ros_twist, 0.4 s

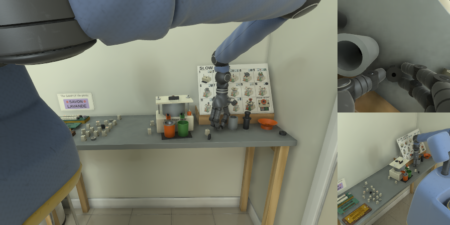R 831 -495 23, 0 0 -100, -80 61 0, 25, tips 0 -26 176, 15 23 178, -15 19 178. Base. Camera -116 -451 426, 91 24 -33, 24 -97 -4

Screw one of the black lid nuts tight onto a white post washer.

twist: {linear: {x: -0.001, y: 0.000, z: 0.006}, angular: {x: 0.00, y: 0.00, z: 0.00}}
gripper: {position: 0.006}
thumb: {thumb_x: 0.000, thumb_y: 0.022, thumb_z: -0.005}
index: {index_x: 0.000, index_y: -0.019, index_z: -0.005}
middle: {middle_x: 0.000, middle_y: -0.013, middle_z: -0.005}
cmd_vel: {linear: {x: 0.000, y: 0.000}, angular: {z: 0.000}}
